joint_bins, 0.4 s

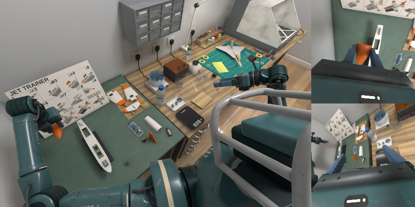R joints 54 42 -11 126 -94 90 38, 430 -145 1109, 48 70 -53, 56 -71 -43, 110. L joints 73 87 -49 78 -97 101 12, 396 619 1002, 21 5 -98, 38 -92 3, 41. Torso joints 311. Base. Camera 0 266 1582, 60 -15 -78, -20 -98 2

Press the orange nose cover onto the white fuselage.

128 128 128 128 128 128 128 255 128 128 128 128 128 128 128 65 128 124 86 148
